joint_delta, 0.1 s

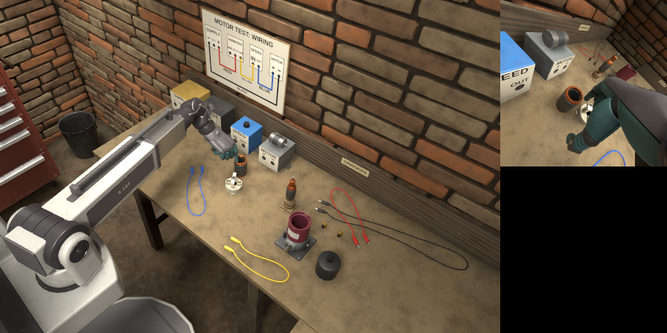R joints -17 85 130 -37 -84 95, 685 77 949, 4 1 -100, 28 -96 0, 46, tips 15 3 122, 15 91 121, 6 36 87, -9 31 78, -18 32 70. Torso joints 704. Base. Camera 23 -653 1957, 50 46 -74, 69 -73 1

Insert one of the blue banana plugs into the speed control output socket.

R456468440497603466487t500510487i500491488m500500500r500500499l500500501 B500500500
